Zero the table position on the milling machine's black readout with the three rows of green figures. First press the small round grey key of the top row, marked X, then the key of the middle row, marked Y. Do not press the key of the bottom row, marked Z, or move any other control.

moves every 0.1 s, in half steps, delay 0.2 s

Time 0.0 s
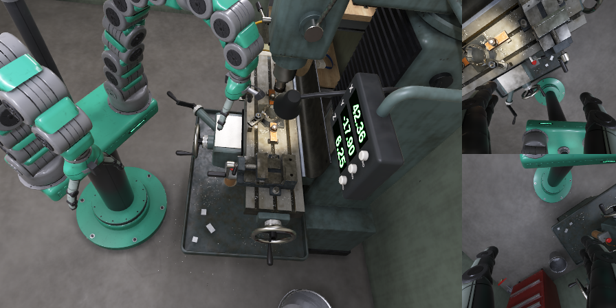C558 R430693342500600500557500582126t500425646i512574647m488574647e379609376 L521692409500600500443500418126t500575645i512426647m488426647e470616445

hold
R510492500499500496500
R522482500500498490500
R545468501501496482500
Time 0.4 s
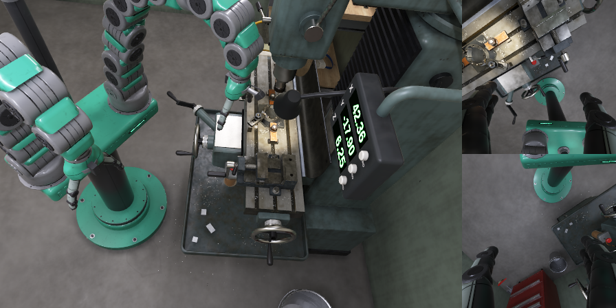C558 R430692342500600500557500582126t500425646i512574647m488574647e379609376 L521692409500600500443500418126t500575645i512426647m488426647e470616445

R565456502500496474500
R580446503499496466500
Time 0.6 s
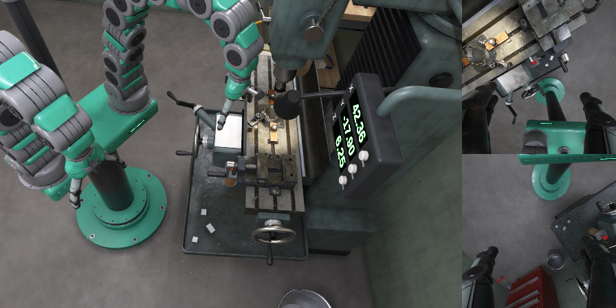C558 R434690342504600500556497583126t500425646i512574647m488574647e379609376 L521692409500600500443500418126t500575645i512426647m488426647e470616445

R584442503500494464500
R587440502500494462500
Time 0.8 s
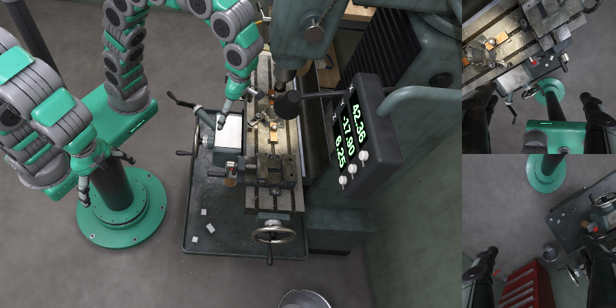C558 R442685342515599500554492584126t500425646i512574647m488574647e378608374 L521692409500600500443500418126t500575645i512426647m488426647e470616445

R592438503500494460500
R590438504500494460500
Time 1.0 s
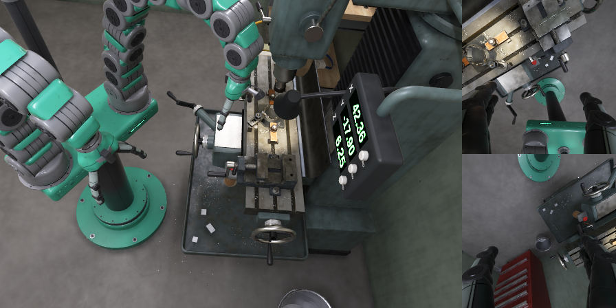C558 R450679342527596501551485585126t500425646i512574647m488574647e377607373 L521692409500600500443500418126t500575645i512426647m488426647e470616445

R589440502502494459500
R589442502502494461500
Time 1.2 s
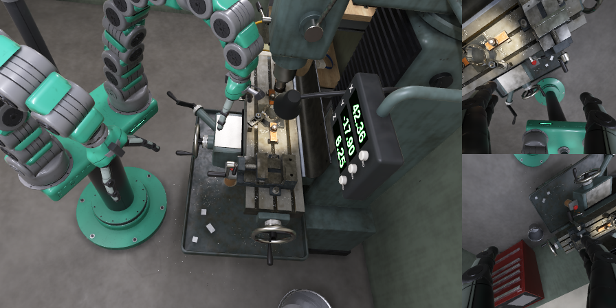C558 R460672342540592501546479586126t500425646i512574647m488574647e376607371 L521692409500600500443500418126t500575645i512426647m488426647e470616445

R590442504500496462500
R590442504500496460500
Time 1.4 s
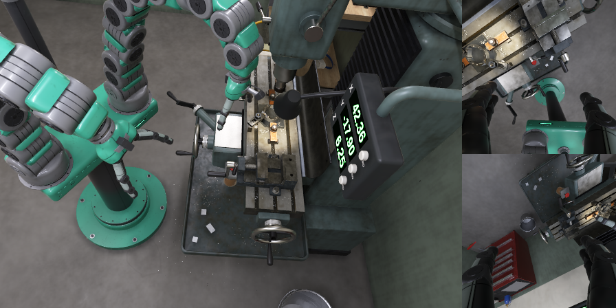C558 R470665342552585503541472587126t500425646i512574647m488574647e376607368 L521692409500600500443500418126t500575645i512426647m488426647e470616445

R592440503500494460500
R592440503500494460500
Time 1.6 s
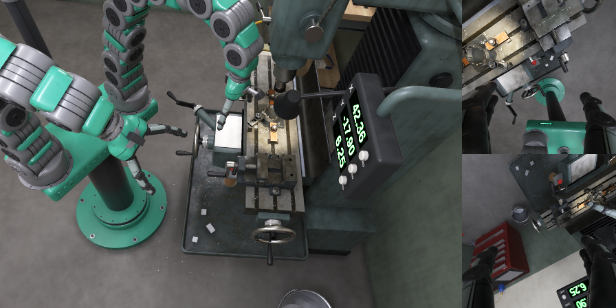C558 R479659343562578503536467587126t500425646i512574647m488574647e377608366 L521692409500600500443500418126t500575645i512426647m488426647e470616445

R591440501500494460500
R591438501499494458500
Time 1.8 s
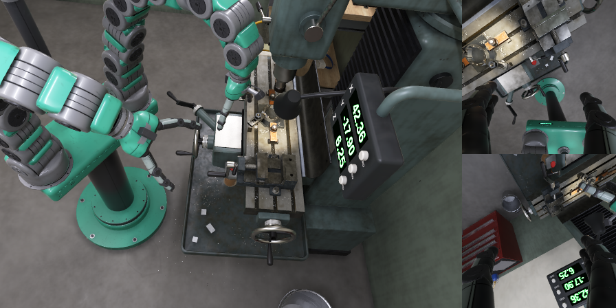C558 R489653343572569505529463588126t500425646i512574647m488574647e379609363 L521692409500600500443500418126t500575645i512426647m488426647e470616445

R592440503500494460500
R592442503500496460500
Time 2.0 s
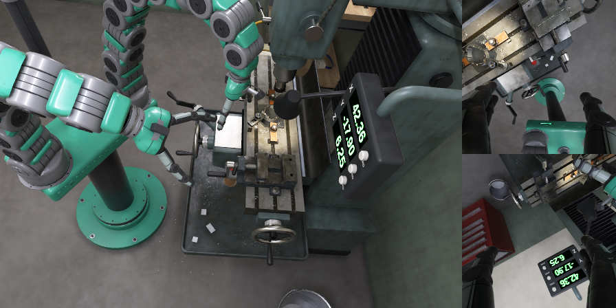C558 R498646343581559507522460589126t500425646i512574647m488574647e382610360 L521692409500600500443500418126t500575645i512426647m488426647e470616445

R594444503500496460500
R594444503500494460500
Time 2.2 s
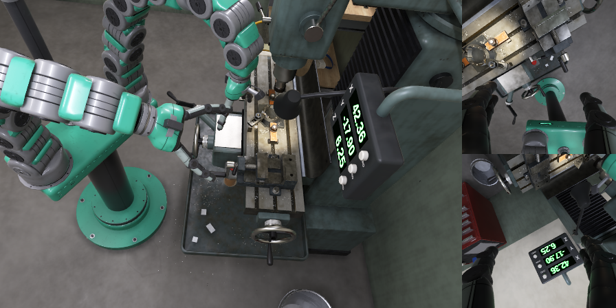C558 R508639343588547508515457589126t500425646i512574647m488574647e385612357 L521692409500600500443500418126t500575645i512426647m488426647e470616445

R592442505500494460500
R592438503501496457500
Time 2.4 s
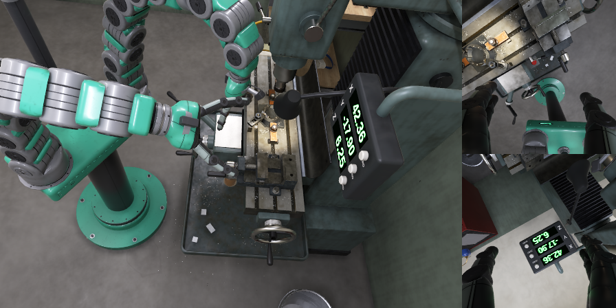C558 R518633343593535510507456590126t500425646i512574647m488574647e391615353 L521692409500600500443500418126t500575645i512426647m488426647e470616445

R594444505502496459500
R589448502500496462500e585554488
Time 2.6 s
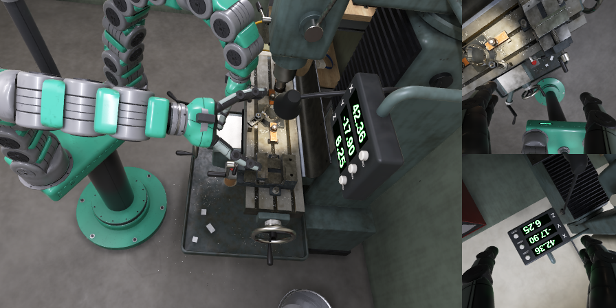C558 R527626343597522512499456590126t500425646i512574647m488574647e397619350 L521692409500600500443500418126t500575645i512426647m488426647e470616445

R582452503499496466500e583554501
R565462502499498470500
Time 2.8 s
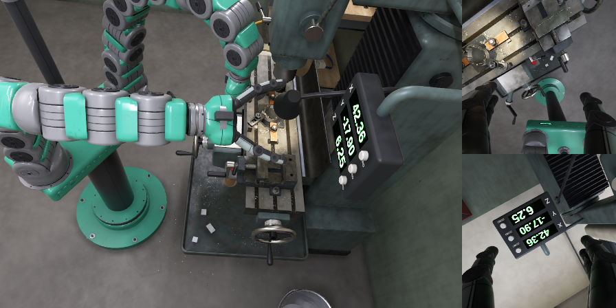C558 R537620344599509514491456589126t500425646i512574647m488574647e405624347 L521692409500600500443500418126t500575645i512426647m488426647e470616445

R549478504500500478500
R527484504500500486500
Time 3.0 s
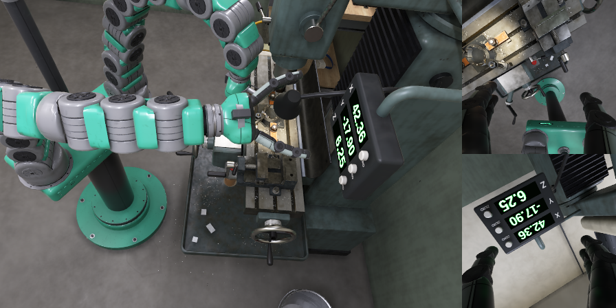C558 R545614344599498516485458589126t500425646i512574647m488574647e414629347 L521692409500600500443500418126t500575645i512426647m488426647e470616445

R512490502
hold
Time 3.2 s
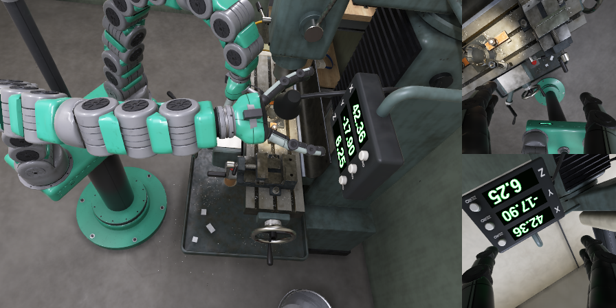C558 R549612344598492516482459589126t500425646i512574647m488574647e420634348 L521692409500600500443500418126t500575645i512426647m488426647e470616445

R502502502
hold
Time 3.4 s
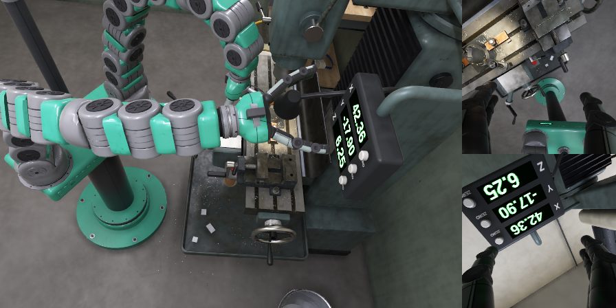C558 R550611344598490516481459589126t500425646i512574647m488574647e422635349 L521692409500600500443500418126t500575645i512426647m488426647e470616445

hold
hold
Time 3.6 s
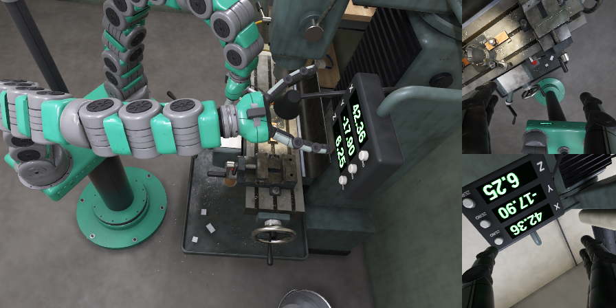C558 R550611344598490516481459589126t500425646i512574647m488574647e422635349 L521692409500600500443500418126t500575645i512426647m488426647e470616445

R515500495502500500500
R533498491
R545498489
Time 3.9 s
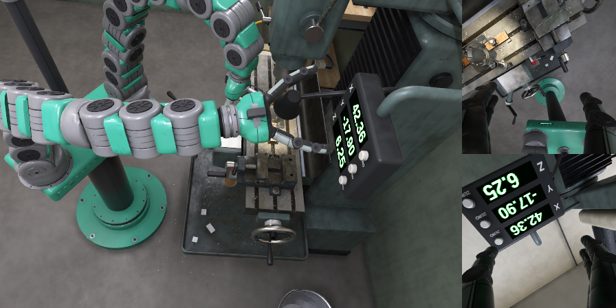C558 R550611344598490516481459589126t500425646i512574647m488574647e423635349 L521692409500600500443500418126t500575645i512426647m488426647e470616445

R546494486e571524527
R549498490e573528525
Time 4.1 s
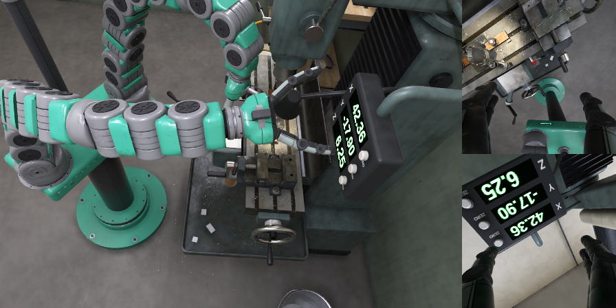C558 R553611343598490517481458589126t500425646i512574647m488574647e427636351 L521692409500600500443500418126t500575645i512426647m488426647e470616445

R545498493e572536521
R535500500500500498500
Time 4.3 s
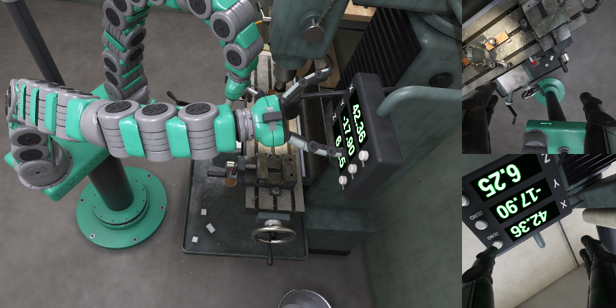C558 R558611342598491517481459589126t500425646i512574647m488574647e435639354 L521692409500600500443500418126t500575645i512426647m488426647e470616445

R518498501
R500500502
